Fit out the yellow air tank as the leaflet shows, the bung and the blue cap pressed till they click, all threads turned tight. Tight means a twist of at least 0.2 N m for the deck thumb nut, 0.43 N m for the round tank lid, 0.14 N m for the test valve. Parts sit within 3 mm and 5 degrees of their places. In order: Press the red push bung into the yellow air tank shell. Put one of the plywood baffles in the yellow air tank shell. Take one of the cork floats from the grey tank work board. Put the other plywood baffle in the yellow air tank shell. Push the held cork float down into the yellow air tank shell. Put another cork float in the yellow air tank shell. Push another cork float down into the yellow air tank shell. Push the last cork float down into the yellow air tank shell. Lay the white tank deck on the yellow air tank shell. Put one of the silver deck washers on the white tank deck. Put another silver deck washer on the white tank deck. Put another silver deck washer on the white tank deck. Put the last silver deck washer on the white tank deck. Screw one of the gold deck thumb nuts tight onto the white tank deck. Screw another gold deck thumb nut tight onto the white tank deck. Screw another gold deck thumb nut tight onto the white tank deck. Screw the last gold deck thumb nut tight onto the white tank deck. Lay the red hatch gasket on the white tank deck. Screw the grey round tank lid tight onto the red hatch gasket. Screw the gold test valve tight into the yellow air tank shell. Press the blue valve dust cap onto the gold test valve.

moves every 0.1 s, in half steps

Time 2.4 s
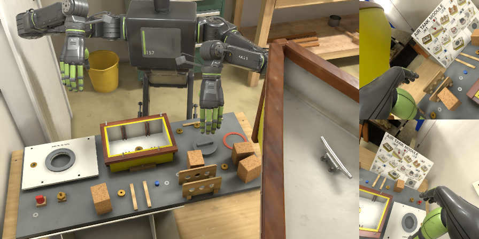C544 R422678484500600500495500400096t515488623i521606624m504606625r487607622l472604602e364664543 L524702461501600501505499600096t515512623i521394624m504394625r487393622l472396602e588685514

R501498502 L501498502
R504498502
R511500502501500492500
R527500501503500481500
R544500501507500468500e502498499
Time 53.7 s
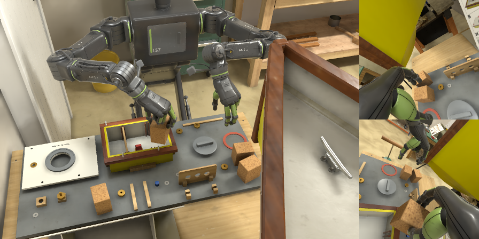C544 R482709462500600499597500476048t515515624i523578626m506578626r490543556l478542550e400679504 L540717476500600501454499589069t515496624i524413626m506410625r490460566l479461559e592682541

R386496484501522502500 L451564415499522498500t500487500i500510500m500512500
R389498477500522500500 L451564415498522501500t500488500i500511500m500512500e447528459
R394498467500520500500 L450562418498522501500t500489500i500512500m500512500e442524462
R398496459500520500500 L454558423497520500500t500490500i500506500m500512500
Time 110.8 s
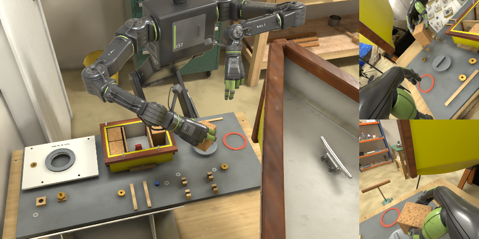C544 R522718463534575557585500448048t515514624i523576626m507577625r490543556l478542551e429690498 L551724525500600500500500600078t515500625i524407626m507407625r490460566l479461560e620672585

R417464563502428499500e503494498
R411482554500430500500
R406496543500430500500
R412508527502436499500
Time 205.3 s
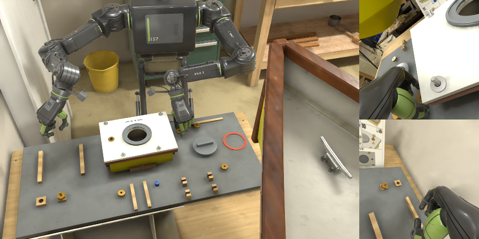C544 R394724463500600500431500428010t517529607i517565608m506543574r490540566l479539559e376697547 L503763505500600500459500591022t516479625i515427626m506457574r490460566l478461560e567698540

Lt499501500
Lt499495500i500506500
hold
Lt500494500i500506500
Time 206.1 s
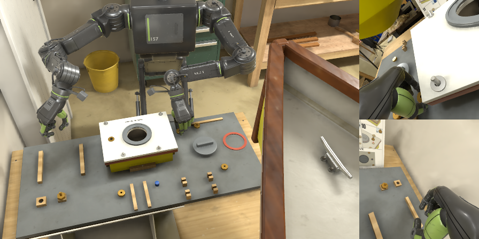C544 R394724463500600500431500428010t517529607i517565608m506543574r490540566l479539559e376697547 L503763505500600499459501591011t515472625i515436627m506457574r490460566l478461560e567698540

L502498503t501488496i502513495m500500497r500500497l501500497
Lt502482494i503518493
Lm500500497r500500497l501500497
Lt502481494m500500497r500500497
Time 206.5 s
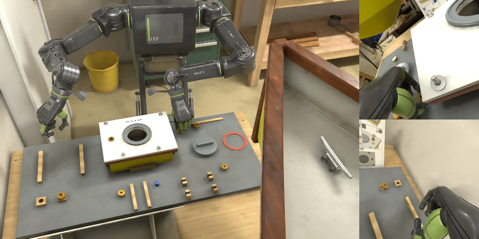C544 R394724463500600500431500428010t517529607i517565608m506543574r490540566l479539559e376697547 L503763505500600499459501591009t515471624i515438625m506456571r490460563l479461557e567698540

Lm500500497l501499498
Lm500500497r500500497l500500498
L501496502
L501484502t501482495m500500497r500499497l500500498
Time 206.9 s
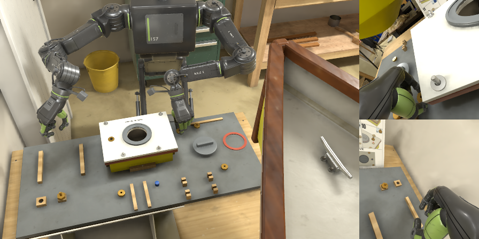C544 R394724463500600500431500428010t517529607i517565608m506543574r490540566l479539559e376697547 L503763505500600499459501591009t515471624i515437625m506456568r490460560l479461554e567698540

L501470502
L500452503500496500500m500500497r500499498l500499498
L497434502500490500500e490464492
L494412502500484500500m500499498r500499499l500499499e480450489
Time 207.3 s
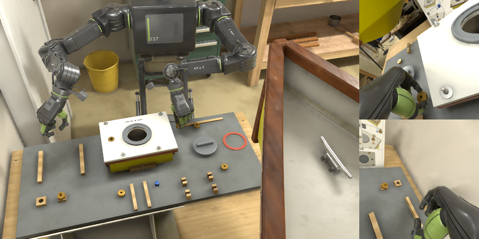C544 R394724463500600500431500428010t517529607i517565608m506543574r490540566l479539559e376697547 L503753505500600499456501590009t515471624i515437625m506456564r490459557l478460552e567693540

Re500496500 L490396502500478500500e473432489
L478388500501474502500e460406491
L466396497501474502500r499499499l500499499e441394495
L442438494502476499500e417434492
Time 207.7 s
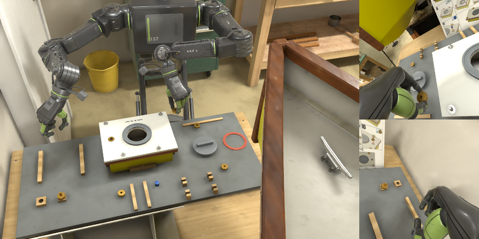C544 R394724463500600500431500428010t517529607i517565608m506543574r490540566l479539559e376697547 L498731505499600500441500581010t515471624i515437625m506455563r490458556l478459551e558675538

L424476489500478500500e402480488
L430504490500484500500
L451516493500490500500
L469518497498494501500
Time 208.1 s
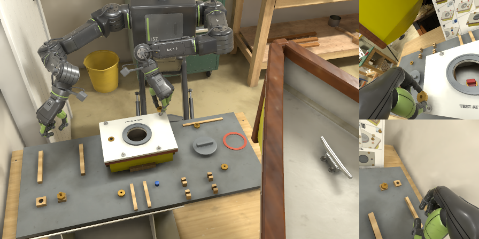C544 R393724463500600500431500428010t517529607i517565608m506543574r490540566l479539559e376697547 L483730502500600501431500573010t515471624i515437625m506455563r490458556l478458551e540674536

L480512499498498501500
hold
L498500501
hold
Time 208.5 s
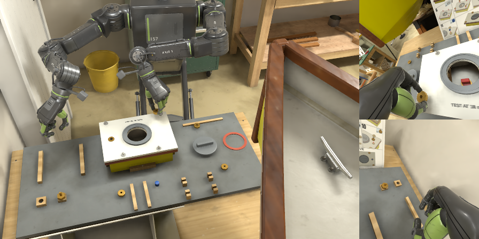C544 R394724463500600500431500428010t517529607i517565608m506543574r490540566l479539559e376697547 L480732502500600500431500572010t515471624i515437625m506455563r490458556l478458551e537675536

hold
L509500513
L516502523
L517504525e513494501
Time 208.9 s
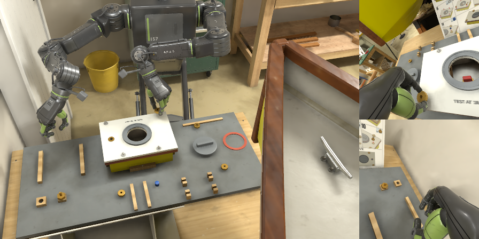C544 R394724463500600500431500428010t517529607i517565608m506543574r490540566l479539559e376697547 L482733504500600500431500572010t515471624i515437625m506455563r490458556l478458551e539675536

L518504522502500499500e511488502
L511506516e504488502
L507508510e500486503
L503506505e497488502
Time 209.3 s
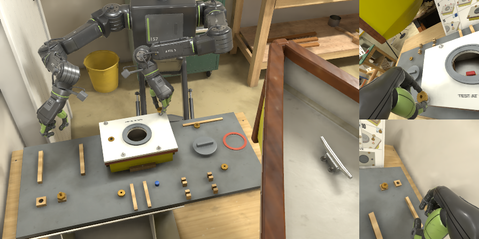C544 R394724463500600500431500428010t517529607i517565608m506543574r490540566l479539559e376697547 L484734507500600501431500572010t515471624i515437625m506455563r490458556l478458551e540672536

L502504503e497490502
L501504502e496496501
L504504502e497502500
L502504503e497504500
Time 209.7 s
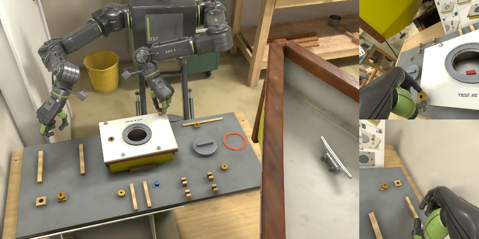C544 R394724463500600500431500428010t517529607i517565608m506543574r490540566l479539559e376697547 L484736507501600501431500572010t515471624i515437625m506455563r490458556l478458551e540671536

L501504502
hold
hold
L502498503
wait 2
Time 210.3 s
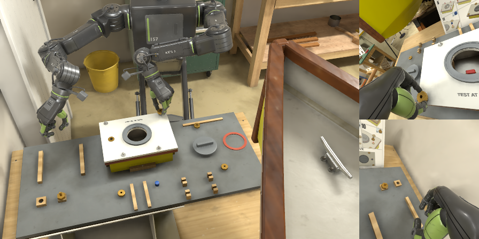C544 R394724463500600500431500428010t517529607i517565608m506543574r490540566l479539559e376697547 L484737507501600501431500572010t515471624i515437625m506455563r490458556l478458551e540672536

L501502502t502484495i502515495m500500499r500499500
L501504502500504500500
L501504502500526500500t502485496i502514496
L501502502500552500500
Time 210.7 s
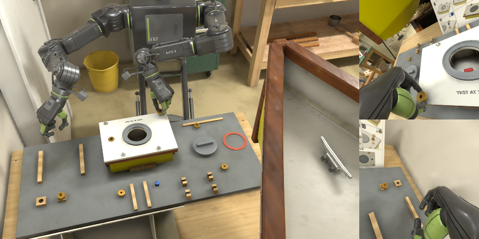C544 R394724463500600500431500428010t517529607i517565608m506543574r490540566l479539559e376697547 L484737507501600501437500578010t515471624i515437625m506455562r490457556l478458551e542672536

L501500502502578499500i502514496e565490506
L501502502502598499500e581488512
L502502503500608500500t501486496
L501502504500610500500i502513496
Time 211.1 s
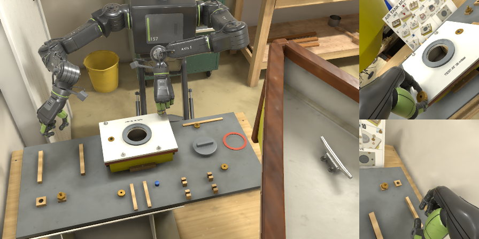C544 R394724463500600500431500428010t517529607i517565608m506543574r490540566l479539559e376697547 L484737507501600501500499600010t515471624i515437626m506455562r490457556l478458551e558670539

L501502504502608499500e582510523
L502502506502604499500e566498525
L503502505500590500500
L503502505501578502500e531506513
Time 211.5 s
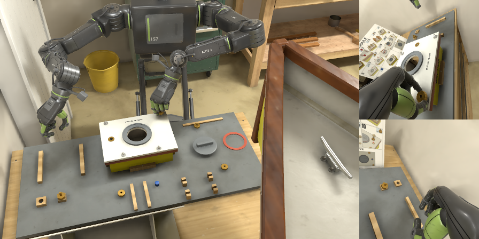C544 R394724463500600500431500428010t517529607i517565608m506543574r490540566l479539559e376697547 L484737508502600499568499573010t515470624i515436626m506455562r490457556l478458551e572670544

L502502503501570502500
L502502503501568502500
L502502503500568500500e503538493
L502502503502568499500
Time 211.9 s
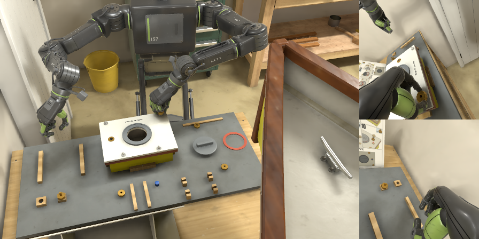C544 R394724463500600500431500428010t517529607i517565608m506543574r490540566l479539559e376697547 L484737508501600498595500530010t515470624i515436626m506455562r490457556l478458551e575675544

L503502505502574499500
L503502505502586499500e465552481
L503502505502594499500
L503502505503602498500
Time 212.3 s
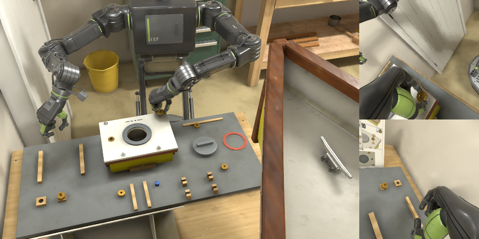C544 R394724463500600500431500428010t517529607i517565608m506543574r490540566l479539559e376697547 L484737508500600498595499470010t515470624i515436626m506455562r490457556l478458551e568685540

L503502505503608498500e400520472
L505502507502610499500
L505500507500606497500
L503500505500590497500e401496491
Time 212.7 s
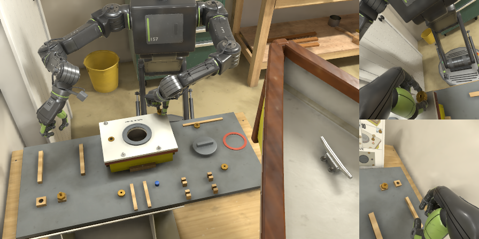C544 R394724463500600500431500428010t517529607i517565608m506543574r490540566l479539559e376697547 L484737507498600498554499416010t515470624i515436626m506455562r490457556l478458551e546688535

L503500505502564496500
L505500507500534497500
hold
hold
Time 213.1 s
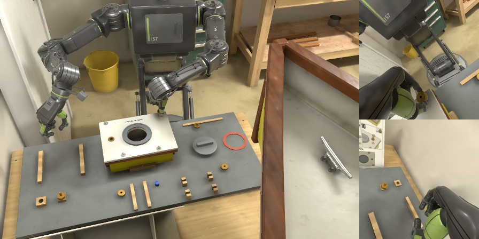C544 R393724463500600500431500428010t517529607i517565608m506543574r490540566l479539559e376697547 L484737508498600499518499402010t515471624i515437625m506455562r490457556l478458551e538687535

L503500505
L502500503502494499500t500491498i501509498
L501500502502474499500t500498500i500502500
L499502498502450499500t500502500i500499500
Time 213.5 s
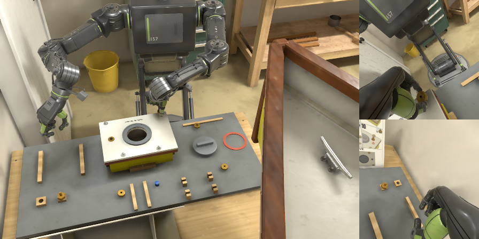C544 R394724463500600500431500428010t517529607i517565608m506543574r490540566l479539559e376697547 L484737507499600499526499403011t514472624i515436626m506455562r490457556l478458551e539687535

L500502497502422499500t501504500i500497500e568502504
L502500499501402502500t501506500i500494500m500500501r500500501l500500501
L506498501500392503500t500504500i500495499m500501505r500503503l500502504
Re502502499 L504496502500390503500t500501500m500500507r500502506l500501503e606488526
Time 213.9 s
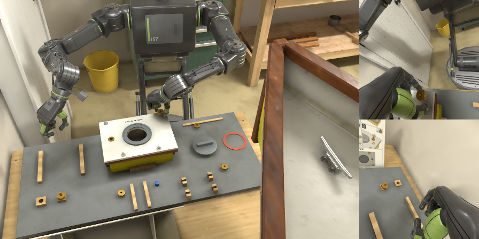C544 R394724463500600500431500428010t517529607i517565608m506543574r490540566l479539559e376697547 L484738507501600500580499440019t515477624i515430626m506456564r490458557l478459552e558688537

L502494503500394503500i500499500m500500506r500500504l501502505
L502496503500400503500m500500506r500500503l501500503e568450528
L502496503498414504500i500501500m500501504r500500502l500500503
L502496503498426504500m500501503r500500502l500500502e526436521
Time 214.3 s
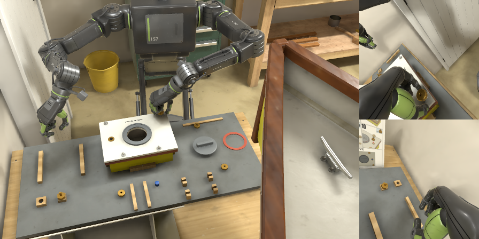C544 R394724463500600500431500428010t517529607i517565608m506543574r490540566l479539559e376697547 L484738507501600500600499510019t515477624i515429626m506456572r490459562l478460557e573678543

R501498502 L502498503500432503500m500500502r500500502
L503496500500436503500r500500502l501500501
L502496503501438502500l501500501
L501498504501438502500r500500501e489490498
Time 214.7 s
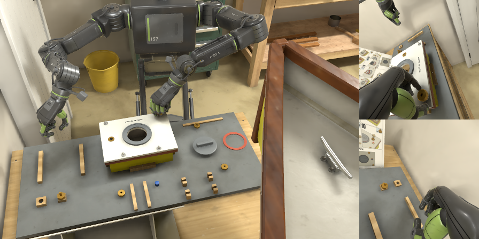C544 R393724463500600500431500428010t517529607i517565608m506543574r490540566l479539559e376697547 L484738507500600500583500555018t515477624i515430625m506457574r490459565l479460559e572664545

L501500504500438500500r500501501e496536488
L502500503500424500500l500501501e489554481
L503496500498408501500
L501496502498396501500
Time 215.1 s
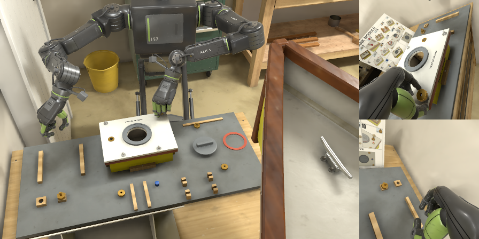C544 R394724463500600500431500428010t517529607i517565608m506543574r490540566l479539559e376697547 L485738507500600501549499587018t515477624i515430625m506457574r490460566l479461559e569672542

L500496503498390501500
L498498504498388501500e400500475
L501498504500386500500e393492482
L502498503500390500500
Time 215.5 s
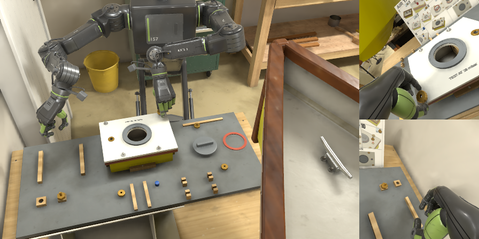C544 R393724463500600500431500428010t517529607i517565608m506543574r490540566l479539559e376697547 L484738507499600500460500592018t515477624i515430625m506457574r490460566l478461560e549671537

L502498503500394500500t500499500i500501500
L502498506502408499500t500495500i500505500
L502498506502430499500
L502498503500454500500t500495500i500505500
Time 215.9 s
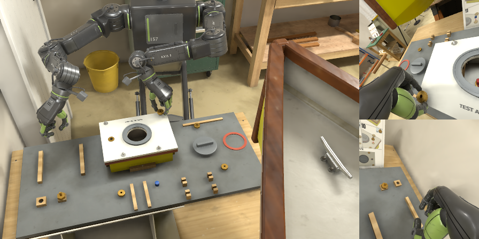C544 R393724463500600500431500428010t517529607i517565608m506543574r490540566l479539559e376697547 L484738508500600500412500547013t515473625i515433625m507457574r490460566l478461560e535676536

L502498503500476500500t500501500i500505500
L502500503500506500500t500501500i500505500
L501500502502536499500t500496499i500502499
L503498500502566499500t501491498i501507498m500500499r500500499l501499499
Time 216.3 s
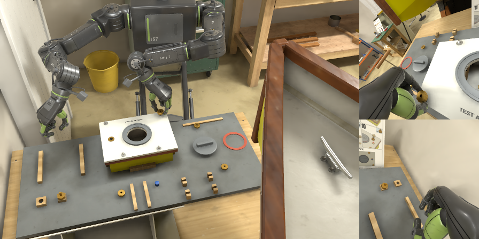C544 R394724463500600500431500428010t517529607i517565608m506543574r490540566l479539559e376697547 L484738508500600500413500549012t515473625i515436626m507456574r490460566l478461560e535677536

L503498500500590500500t501486497i502511496m500500497r500500497l501500497e563476503
L503498500500604500500i502513496l501500497
L503498500500610500500t501489497i502510497m500500497r500500497l501500497e588480512
L503498500500610500500t500491498i501509498m500500497r500500497l501500497
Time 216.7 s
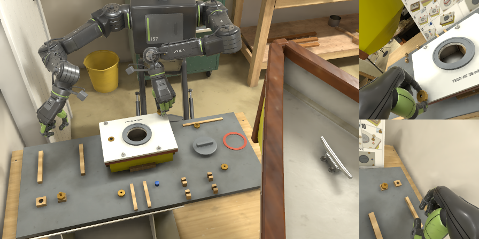C544 R394724463500600500431500428010t517529607i517565608m506543574r490540566l479539559e376697547 L485738507500600500468499595010t515472624i515437625m507456571r490460563l479461556e551672537

L501498502500610500500t501489497i502510497m500500497
L501498502500608500500t500488497i502512497m500500497r500500497l500500498e589504526
L501498502500606500500i502512496m500500497l500500498
L502498503500596500500t500488497m500500497r500499497e549482525
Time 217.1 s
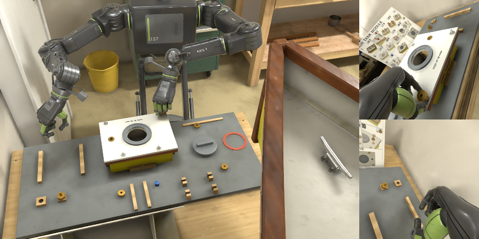C544 R394724463500600500431500428010t517529607i517565608m506543574r490540566l479539559e376697547 L484738507501600500548500588010t516471624i515436625m507456567r490460559l479461554e570672542

L501498502500580500500i502513496m500500497l500499498e523466518
L501498502500568500500i502513496m500500497
L503498500503566500500
L503498500503566500500t500492498i502511497m500499498r500499499l500499499e505536494
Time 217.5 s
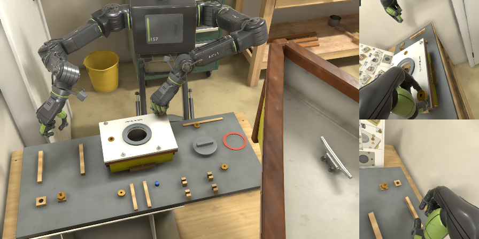C544 R393724463500600500431500428010t517529607i517565608m506543574r490540566l479539559e376697547 L484738507501600500587499549009t515470624i515436625m507456563r490459557l479460552e574670545

L501498502500566500500
L501498502500568500500t500491497i502513496r499499499l500499499
L502498503502578499500t500492498i502511497r499499499l500499500
L501498504502590499500t499494498i501510497r500498499e451552475
